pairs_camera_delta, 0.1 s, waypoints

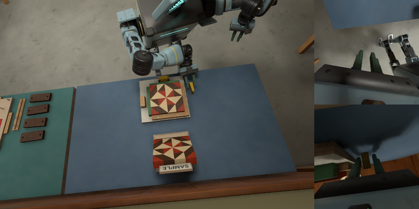R 213 -122 1026, 24 93 26, 97 -25 1, 33. L 457 -384 954, 8 39 92, -96 -20 17, 21. Base. Camera 937, -9 -38 -92

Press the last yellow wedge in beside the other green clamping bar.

R: position x=+0 y=+1 z=+2 rotation rx=+0.1 ry=-0.1 rz=+0.0 grip=-33 | L: position x=-1 y=+0 z=+0 rotation rx=+0.1 ry=+0.2 rz=+0.8 | base forward=+0 left=+0 turn_left=+0.0
